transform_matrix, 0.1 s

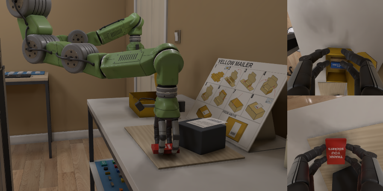R 460 -570 815, 0 0 -100, 17 98 0, 47, tips 19 -29 146, 18 34 146, -18 33 146, -18 -30 146. L 566 169 962, 0 -8 -100, 100 0 0, 28, tips 19 22 146, 18 -22 146, -18 -22 146, -18 22 147. Base. Camera 159 -1356 1123, 28 94 -18, 96 -28 0
right matrix: -0.985 0.173 0.000 0.460 0.173 0.985 0.002 -0.570 0.000 0.002 -1.000 0.815; gripper: 0.047; thumb: 0.019 -0.029 0.146; index: 0.018 0.034 0.146; middle: -0.018 0.033 0.146; ring: -0.018 -0.030 0.146
left matrix: 0.005 1.000 -0.003 0.566 0.997 -0.005 -0.083 0.169 -0.083 -0.002 -0.997 0.962; gripper: 0.028; thumb: 0.019 0.022 0.146; index: 0.018 -0.022 0.146; middle: -0.018 -0.022 0.146; ring: -0.018 0.022 0.147
base: 0.000 0.000 0.000

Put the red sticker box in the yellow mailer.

right matrix: -0.985 0.173 -0.002 0.459 0.173 0.985 0.003 -0.568 0.003 0.002 -1.000 0.862; gripper: 0.032; thumb: 0.019 -0.021 0.145; index: 0.018 0.022 0.144; middle: -0.018 0.021 0.145; ring: -0.018 -0.020 0.144
left matrix: 0.005 1.000 -0.002 0.566 0.996 -0.005 -0.085 0.169 -0.085 -0.002 -0.996 0.962; middle: -0.018 -0.022 0.147; ring: -0.018 0.021 0.146
